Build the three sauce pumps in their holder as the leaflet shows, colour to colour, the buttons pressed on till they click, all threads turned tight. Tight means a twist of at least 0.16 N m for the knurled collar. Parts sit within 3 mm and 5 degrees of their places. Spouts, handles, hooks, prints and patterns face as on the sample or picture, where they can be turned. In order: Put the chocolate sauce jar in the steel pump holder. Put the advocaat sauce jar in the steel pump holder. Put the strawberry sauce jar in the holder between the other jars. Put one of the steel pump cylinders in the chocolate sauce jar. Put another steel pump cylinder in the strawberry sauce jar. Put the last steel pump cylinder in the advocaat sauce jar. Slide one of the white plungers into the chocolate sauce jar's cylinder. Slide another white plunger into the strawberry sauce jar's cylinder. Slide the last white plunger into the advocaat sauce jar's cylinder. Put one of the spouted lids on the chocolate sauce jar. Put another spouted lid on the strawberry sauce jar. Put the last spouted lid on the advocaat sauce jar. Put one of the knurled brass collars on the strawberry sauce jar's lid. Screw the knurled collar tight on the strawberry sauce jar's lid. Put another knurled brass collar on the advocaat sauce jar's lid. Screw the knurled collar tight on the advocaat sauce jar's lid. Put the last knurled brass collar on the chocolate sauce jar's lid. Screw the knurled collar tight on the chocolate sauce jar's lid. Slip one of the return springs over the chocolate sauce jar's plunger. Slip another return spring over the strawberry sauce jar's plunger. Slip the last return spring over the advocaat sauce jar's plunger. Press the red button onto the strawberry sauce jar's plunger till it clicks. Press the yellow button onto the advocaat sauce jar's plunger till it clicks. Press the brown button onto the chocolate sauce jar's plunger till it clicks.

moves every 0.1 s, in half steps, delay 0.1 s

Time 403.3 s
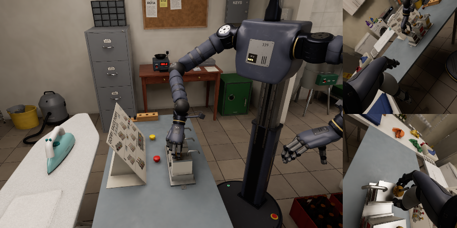C527 R505666466500600501478501403039t515520624i524574626m506575625r490540566l478540559e505595565 L607622399500600500597500476096t515512623i521394624m504394625r487393622l472396602e699552420

R495496497498442501500m500499501l501499501
R494496499500446500500
R497498500499444498500
R499500498499440498500
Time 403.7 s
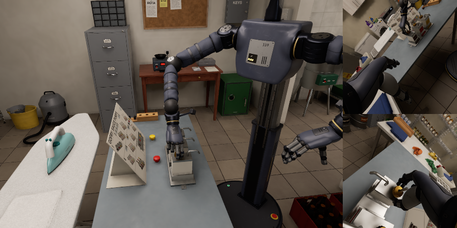C527 R504666465499600501521501402039t515520624i524574626m506574626r490540566l479539560e500586561 L608622399500600500597500476096t515512623i521394624m504394625r487393622l472396602e699552420

R500498497499452498500
R502498499500476500500m500500499
hold
hold
